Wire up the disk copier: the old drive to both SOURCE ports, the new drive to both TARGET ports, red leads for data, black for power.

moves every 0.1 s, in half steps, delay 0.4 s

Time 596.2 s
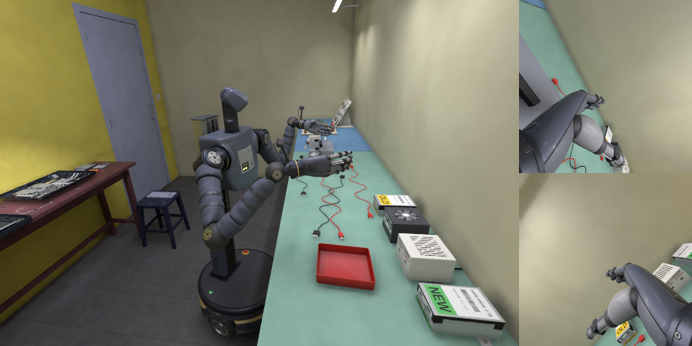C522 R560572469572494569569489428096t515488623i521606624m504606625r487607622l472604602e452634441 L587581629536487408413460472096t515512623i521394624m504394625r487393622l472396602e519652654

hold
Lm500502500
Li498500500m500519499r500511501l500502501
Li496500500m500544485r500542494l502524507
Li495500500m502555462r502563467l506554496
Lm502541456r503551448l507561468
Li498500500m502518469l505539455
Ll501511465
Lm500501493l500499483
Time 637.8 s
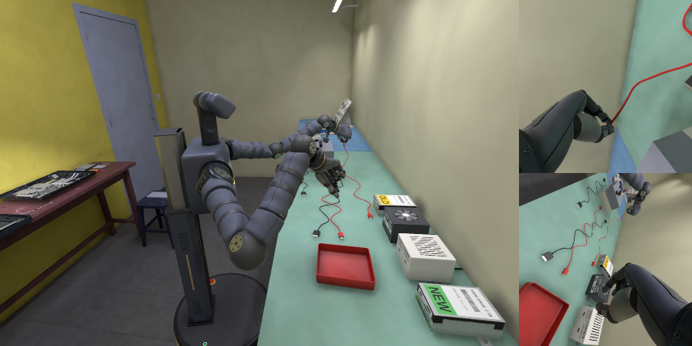C522 R556595440550585483531501595011t515529624i515565625m506543575r490541566l479539560e487601378 L618605626526567569406500535000t515463625i517447626m506456567r490459559l478460554e513607604

R495500493500502500500 L507500486
R497500493 L506500489500502500500
R498500494 L505500491
R498498494 L503500492
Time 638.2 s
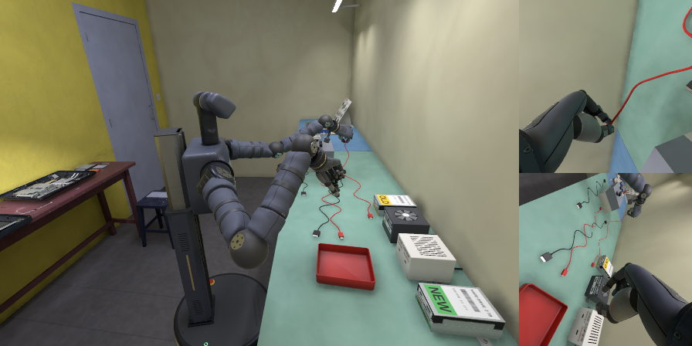C522 R557595441550585483531501595011t515529624i515565625m506543575r490541566l479539560e487600378 L619605624527567569407500536000t515463625i517447626m506456567r490459559l478460554e514606602

hold
L500498500
hold
hold
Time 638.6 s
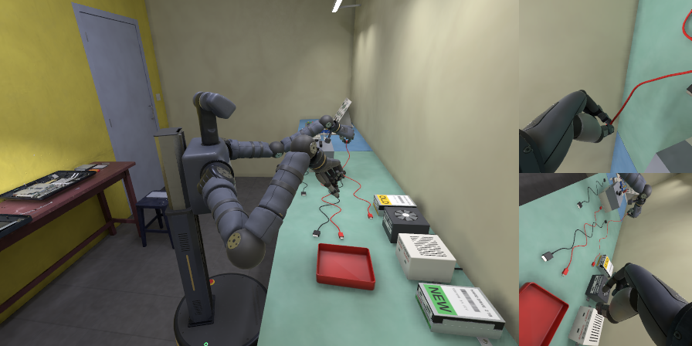C522 R556595440550585483531501595011t515529624i515565625m506543575r490541566l479539560e485598377 L620605622527567569407500537000t515463625i517447626m506456567r490459559l478460554e514605600

R509508516499506498500 L474494500498502501500
R519518535497512497500 L447490499496506502500
R527524554494518496500 L423488502496508502500
R534528564493522494500 L408486502494508502500t500491497r500500501
R537530567492524492500 L400482501493508503500t500490497i501509497r499500500
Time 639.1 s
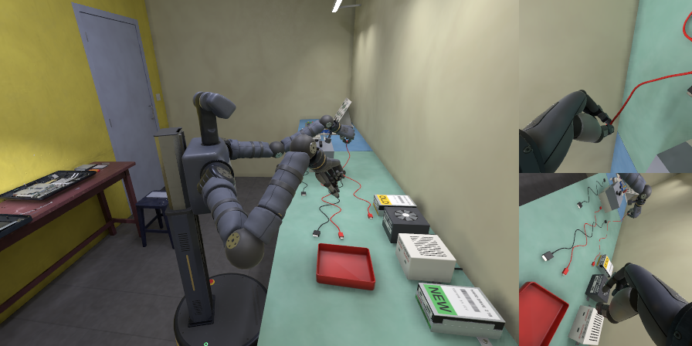C522 R556595440550585483531501595011t515529624i515565625m506543575r490541566l479539560e485598377 L620605622527567569407500537000t515463625i517447626m506456567r490459559l478460554e515605600

R536530565494524492500 L398482500493510505500t500489497i501510497m500500499r500500499
R536530565495524493500 L399484502493510505500t500488496m500500498r500499498l501499499
R537532567493524494500 L401486503493508505500t501487496i502511496m500500497r500499498l501499498
R537532567492524492500 L405490506495508504500i502511496r500499498
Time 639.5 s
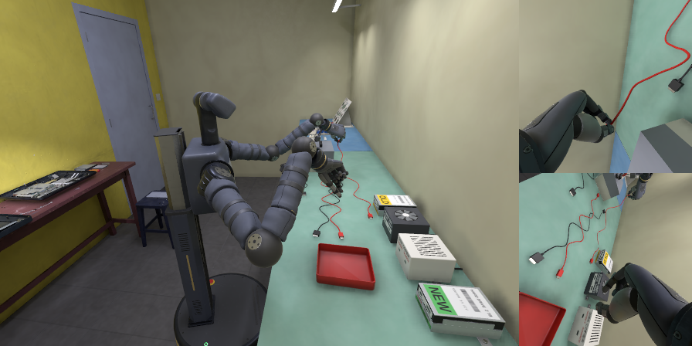C522 R562600450549583474543503590011t515529624i515565625m506543575r490541566l479539560e498604384 L606603621531569565409500542000t515463625i517447626m506456567r490459560l478460554e507614610

R537530567492524492500 L409494511495510504500m500499498r500499498l500499498
R537530567494522492500 L413498515495510504500
R537532567494522492500 L416502518495510504500
R538532564492524492500 L422506520495510504500
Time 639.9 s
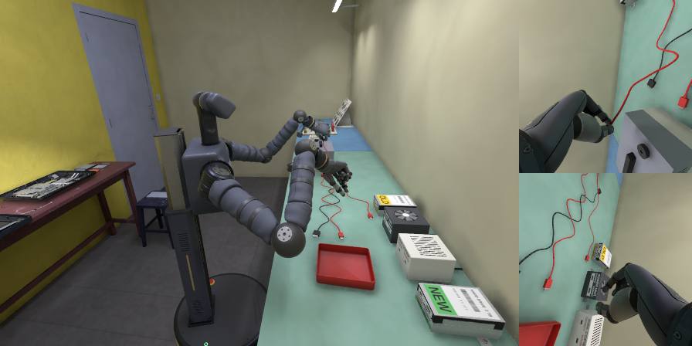C522 R571607465546579459561505579011t515529624i515565625m506543575r490541566l479539560e518610403 L582599621534573559413500549000t515462625i517447626m506456565r490458558l479459553e493620622

R538532564493524494500 L426510521497510503500
R538532564495522493500 L429510522497510503500
R539530566494522492500 L429510522497510503500e448518516
R538532564492524492500 L427510522497510503500e442514516
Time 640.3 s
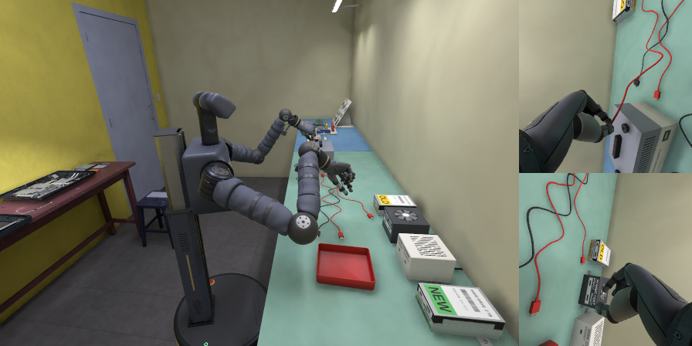C522 R579614479542574448574505567011t515529624i515565625m506543575r490541566l479539560e528612421 L563599624537575554417500556000t516462625i517447626m506455563r490457557l478458551e481624629

R538532564493524494500 L429512522497508503500e426504525
R538532564495522493500 L432512514497510503500e430506519
R538532564495522493500 L437516501497514503500e439512511
R539532562495522493500 L461522475497518503500e452512505
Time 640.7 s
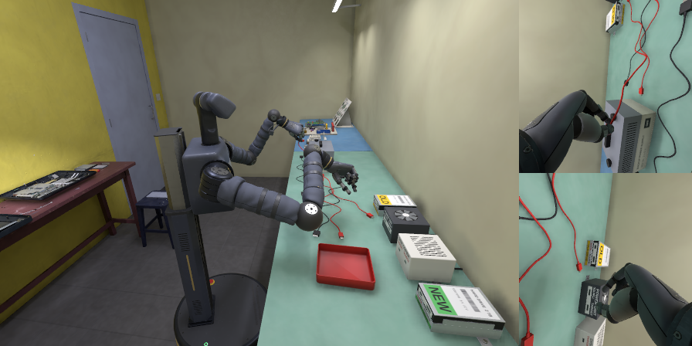C522 R587620491536570438584504554011t515529624i515565625m506543575r490541566l479539560e533613435 L550601628540577551421500562000t516462625i517447626m506455563r490457557l478458551e472627632

R537530560495520493500 L484528452499520503500e474516496
R529524548496516495500e492478579 L496524450500518500500t500489497i501511497
R520518533497512497500e494474557 L499520457498514501500t500492498i501508498m500500501l500501501
R513508514e498480527 L498510475m500501502r500501502l500501502
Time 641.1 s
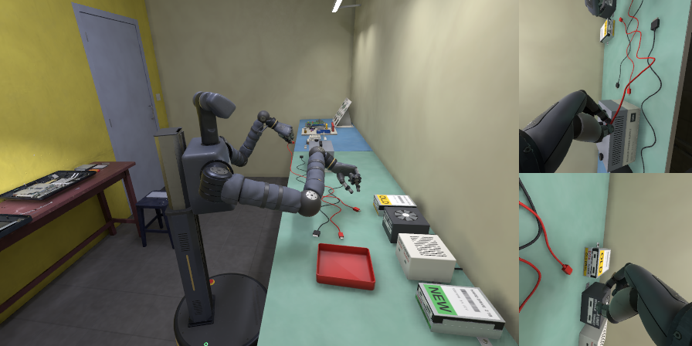C522 R594627505527565429593503538011t515529624i515565625m506543575r490541566l479539560e535612456 L535604631543578546427500568000t516462625i517447626m506455563r490457556l478458551e457629636

Re501494506 Li501507498m500501503r500501503
L499500498m500501503l501501502
hold
R498502501
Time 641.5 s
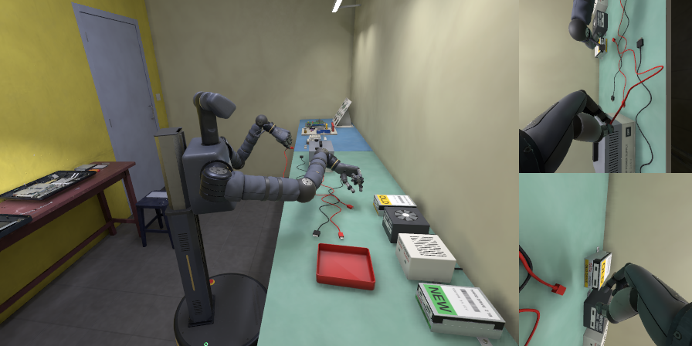C522 R601632515519561423597501525011t515529624i515565625m506543575r490541566l479539560e534608474 L533609621548579539436500577000t515462625i516447626m506455564r490457557l478458551e454633634

R491504504500494500500
R484508509500486500500e505502476
R474514511500478500500e508500464
R469520513500474500500e505508456
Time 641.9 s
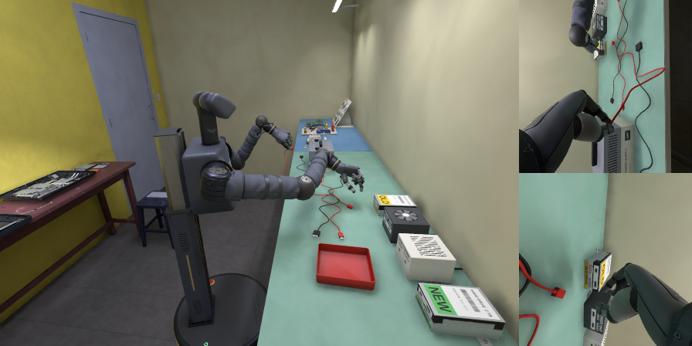C522 R601632516519561424597500525011t515529624i515565625m506543575r490541566l479539560e534607474 L533609620548579539437500577000t515462625i516447626m506456567r490458559l479460554e454633634

R467526514502474499500
R469530513502474499500
R478530509500480500500
R487526505500488500500
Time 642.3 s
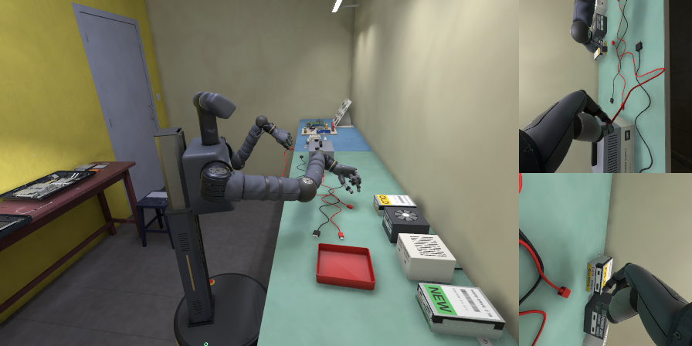C522 R598634518527561426594500534011t515529624i515565625m506543575r490541566l479539560e535607470 L533609620547579539437500577000t515462625i516447626m506456567r490458559l479460554e454633634

R493518503
R498506501500498500500
hold
hold
